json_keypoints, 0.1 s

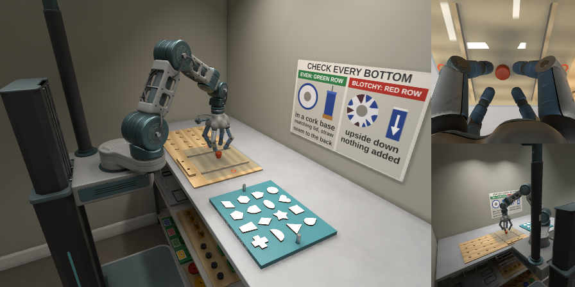R 491 35 87, -1 0 -100, 70 71 -1, 52, tips 0 -36 157, 35 0 157, 0 36 157, -36 0 157. Base. Camera 25 -924 558, 39 83 -40, 90 -43 -1
{"arm": {"points": [491.1, 35.5, 206.6, 465.1, 9.6, 86.8, 515.9, 60.8, 86.4], "thumb": [0.0, -35.6, 157.1], "index": [35.2, 0.0, 157.1], "middle": [0.0, 35.6, 157.4], "ring": [-35.6, 0.0, 157.4]}, "base": [0.0, 0.0, 0.000]}

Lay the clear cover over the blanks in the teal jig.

{"arm": {"points": [490.7, 34.0, 189.4, 470.6, 14.0, 69.3, 511.2, 54.2, 69.4], "thumb": [0.0, -31.6, 156.1], "index": [28.2, 0.0, 155.1], "middle": [0.0, 28.1, 154.9], "ring": [-27.6, 0.0, 155.0]}}
